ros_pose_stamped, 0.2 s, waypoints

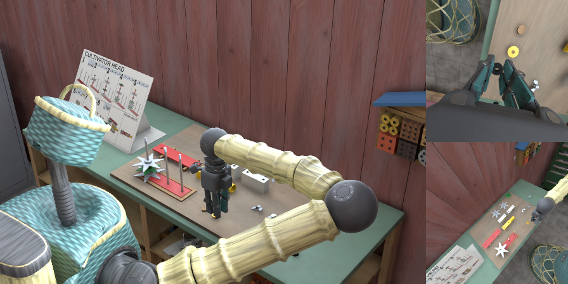R 488 -123 90, -1 0 -100, 100 -9 -1, 20. Camera -588 -949 1194, 67 52 -54, 60 -80 -3
pose: {position: {x: 0.4881, y: -0.1231, z: 0.0900}, orientation: {x: -0.738, y: -0.675, z: 0.002, w: 0.002}}
gripper: {position: 0.0204}

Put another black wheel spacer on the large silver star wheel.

pose: {position: {x: 0.4986, y: -0.0802, z: 0.1296}, orientation: {x: -0.738, y: -0.675, z: 0.003, w: 0.002}}
gripper: {position: 0.0107}
